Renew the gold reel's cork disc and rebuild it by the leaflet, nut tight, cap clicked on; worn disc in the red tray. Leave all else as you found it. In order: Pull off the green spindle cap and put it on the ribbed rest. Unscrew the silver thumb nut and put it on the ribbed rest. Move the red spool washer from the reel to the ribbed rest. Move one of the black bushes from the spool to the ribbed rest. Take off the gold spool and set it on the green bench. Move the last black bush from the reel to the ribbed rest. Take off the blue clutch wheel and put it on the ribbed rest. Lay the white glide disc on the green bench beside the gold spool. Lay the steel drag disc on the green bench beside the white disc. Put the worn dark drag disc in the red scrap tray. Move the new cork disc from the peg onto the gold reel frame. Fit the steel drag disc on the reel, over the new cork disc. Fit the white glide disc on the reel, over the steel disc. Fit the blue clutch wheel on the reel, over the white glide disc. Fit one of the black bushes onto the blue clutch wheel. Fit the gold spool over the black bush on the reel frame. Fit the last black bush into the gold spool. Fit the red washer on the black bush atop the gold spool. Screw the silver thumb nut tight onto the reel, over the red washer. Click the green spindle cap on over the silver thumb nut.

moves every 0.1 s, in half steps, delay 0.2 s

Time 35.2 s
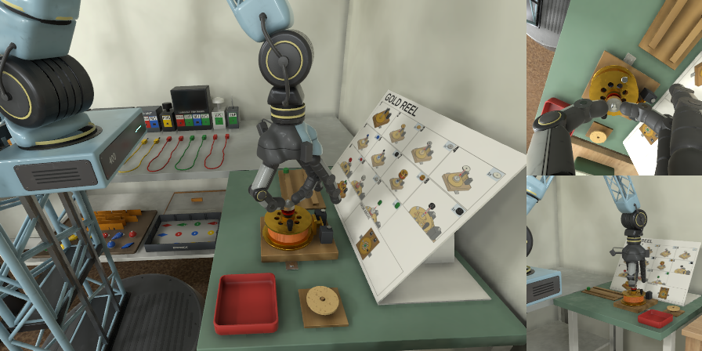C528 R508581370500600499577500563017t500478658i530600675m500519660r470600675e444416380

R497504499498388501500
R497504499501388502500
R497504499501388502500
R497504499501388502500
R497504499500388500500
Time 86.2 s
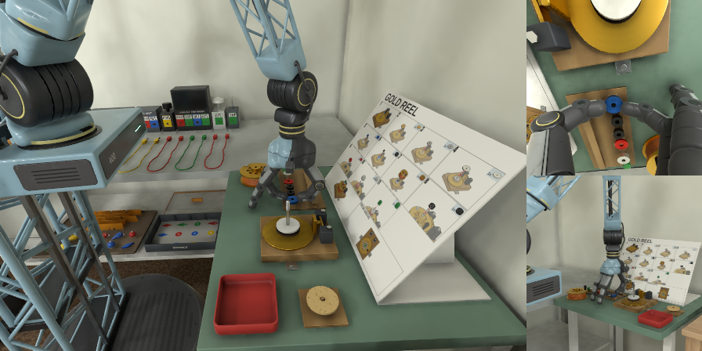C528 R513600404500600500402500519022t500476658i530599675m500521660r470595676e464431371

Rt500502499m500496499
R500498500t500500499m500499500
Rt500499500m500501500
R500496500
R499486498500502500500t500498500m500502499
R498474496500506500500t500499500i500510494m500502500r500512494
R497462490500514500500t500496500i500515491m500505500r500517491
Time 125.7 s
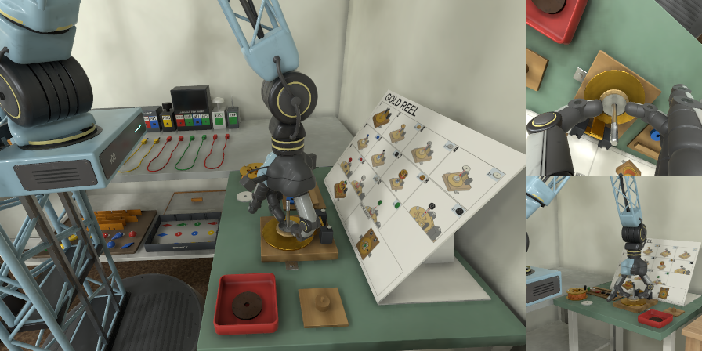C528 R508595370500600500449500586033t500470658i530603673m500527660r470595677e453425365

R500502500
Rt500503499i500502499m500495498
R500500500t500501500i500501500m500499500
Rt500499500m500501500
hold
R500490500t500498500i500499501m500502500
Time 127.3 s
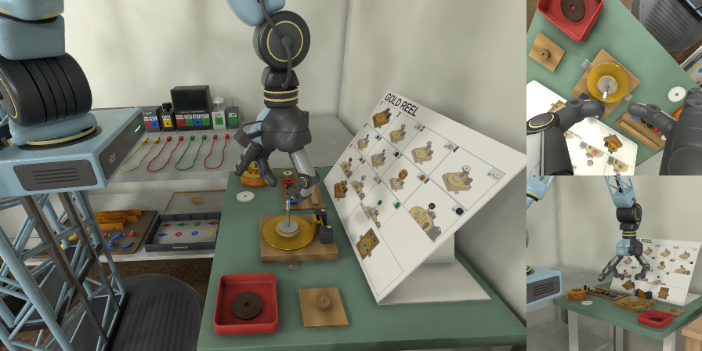C528 R504575377500600499434501575044t500465658i530622659m500533660r470624658e435413370

R452536583500462500500
R450538584500462500500i500501499
R452540584501462502500r500503497
R452540583501462502500r500503497
R453540581503462501500
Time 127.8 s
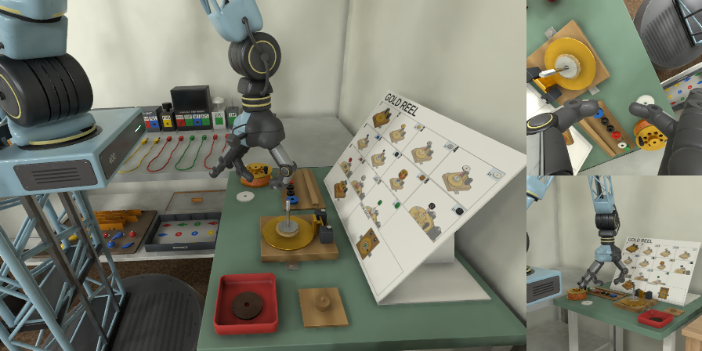C528 R492584398500600499413501549046t500464658i530623659m500534660r470621660e439414378

R457542572502466499500
R465542557500472500500
R477538540500478500500r500503497
R488530521501486502500
R496520506501492502500
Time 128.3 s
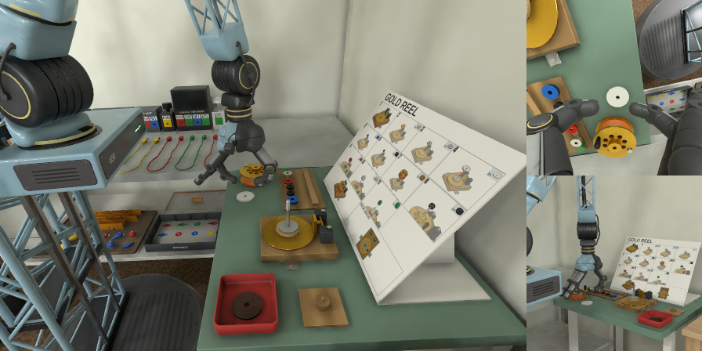C528 R482594414500600499403500523046t500464658i530623658m500534660r470620661e449417388

R499512503500496500500r500503497
R500506500
Rr500503497
Rr500503497
Rr500503497
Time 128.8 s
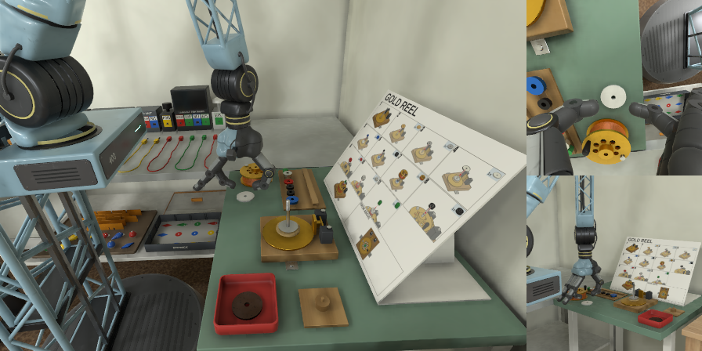C528 R481597415500600499402500520046t500464658i530623658m500534660r470618663e452419390

hold
R500502500r500505496
R500516500
R502532499
R502534499502500499500r500505496
R501526497m500498500r500505496
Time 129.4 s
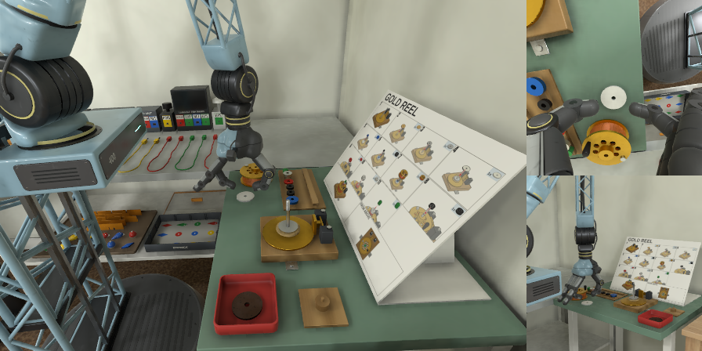C528 R481599415500600499402500520046t500464658i530623658m500534660r470619662e455421392

R499514498t500504500m500495500
R500508500500502500500
R501504502t500503500m500495500
R500502500500502500500m500499500
Rt500504498i500499500m500495498r500497502
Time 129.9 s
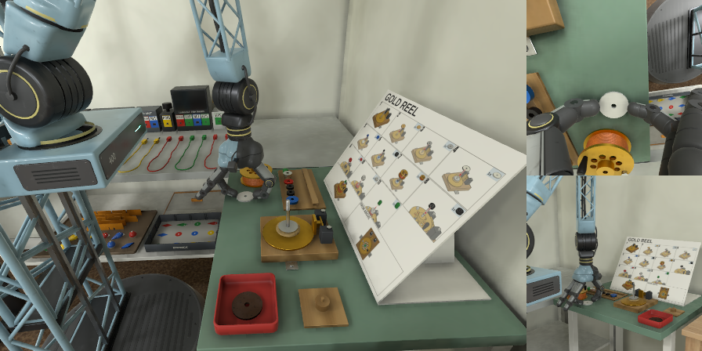C528 R482604415500600500402500520042t500466658i530623658m500531660r470624657e459423395

Ri500497502r500494505
Ri500496503r500493506
R500500500i500498502r500493506
R500494500r500492506
R500486500
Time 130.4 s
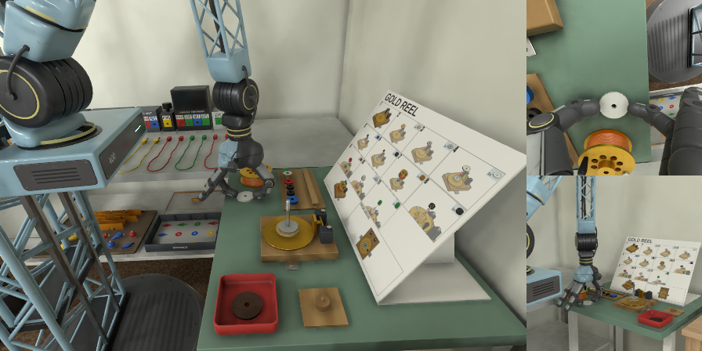C528 R482604415500600500402500521041t500466658i530615665m500531660r470619662e459423395

R500480500t500505498i500500499m500494498r500495503
R499478498500502500500i500498501m500493498r500494504
R501472497500504500500t500506498i500497502m500492497r500492505e473482486
R505464491500510500500i500499501m500491497r500492505e464478480
R513452476500518500500i500500499m500490497r500492505e453474467
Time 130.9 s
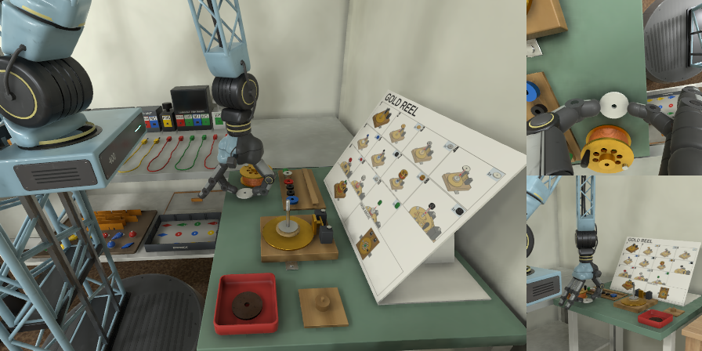C528 R482601415500600500402500522041t500466658i530611668m500531660r470610668e454420392

R526446456500528500500t500506498i500500499r500493504e447472455
R537446438500534500500e451478448
R544454425501538502500i500492504r500496502e458486449
R547458419501538502500e465490455
R548460416500538500500i500492505m500490496r500497501
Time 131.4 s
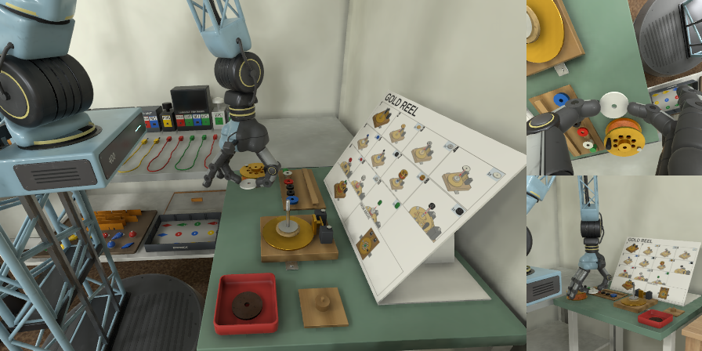C528 R486589407500600500408501539041t500467658i530609669m500531660r470600674e444415384

R548462416500538500500i500491504
R548462416500538500500
R549464418500538500500i500495502r500498501
R547468422497536499500
R538480432497532499500
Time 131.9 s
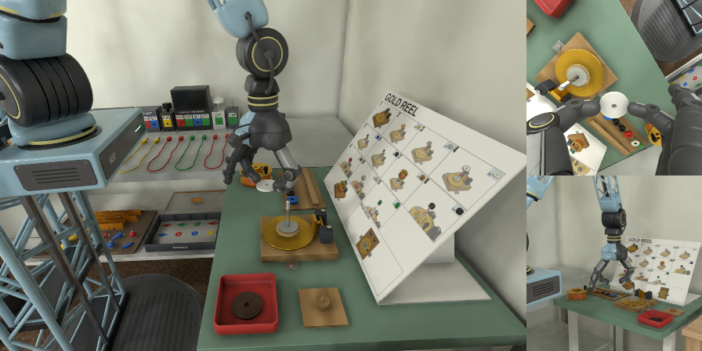C528 R500578384500600501428499570041t500466658i530595676m500531660r470596676e436413372

R530490448500528500500
R520502468500520500500
R512508483499512498500
R505510496
R499506498498502501500
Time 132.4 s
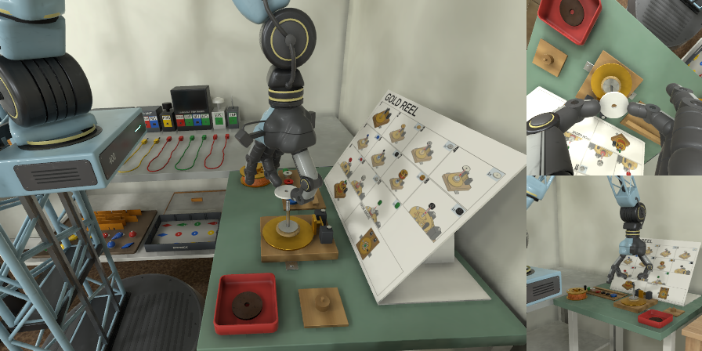C528 R508575371500600501447499585041t500466658i530595676m500531660r470595677e437415369

hold
hold
R500500500499500498500
hold
hold
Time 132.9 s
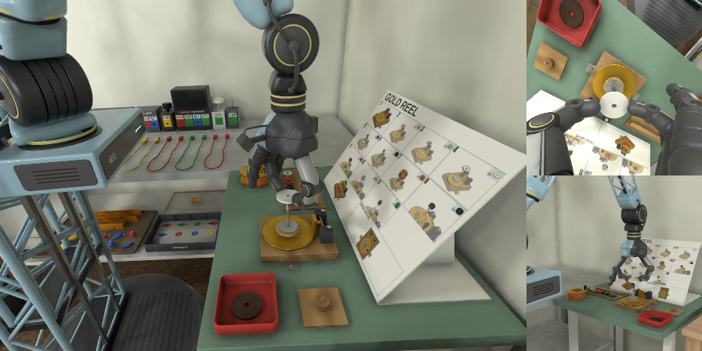C528 R508576370499600500449500586041t500466658i530595676m500531660r470595677e438415369

hold
R500504500
R497508499
R497510499
R499506498
R500506500
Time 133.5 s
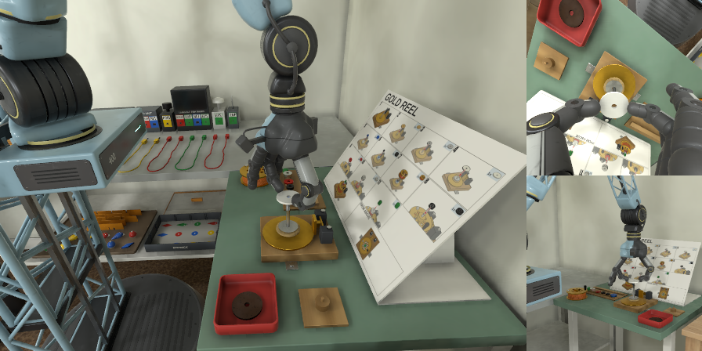C528 R508578370500600500449500586041t500466658i530595676m500531660r470595677e439415369

hold
hold
R500500500
hold
hold
R500508500
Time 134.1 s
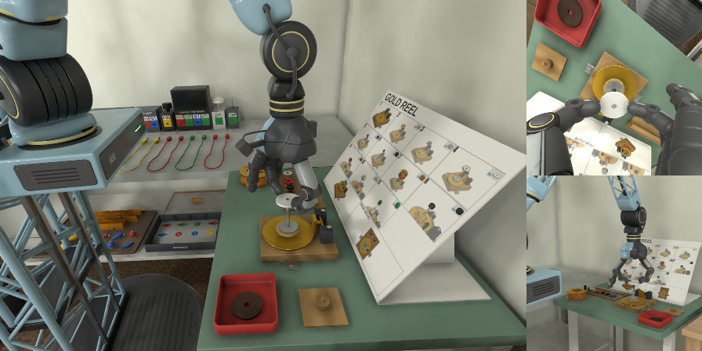C528 R508579370500600500449500586041t500466658i530595676m500531660r470595677e440416369

R500518500
R500536500
R500548500
R500556500
R498554501
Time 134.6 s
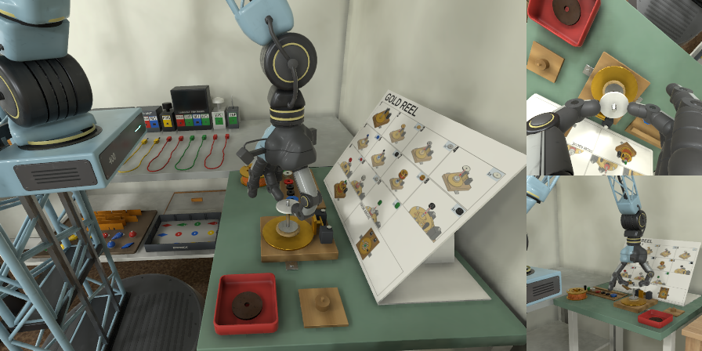C528 R508585370500600500449500586041t500466658i530595676m500531660r470595677e445419368

R498542501
R500526500
R500514500
hold
R500502500
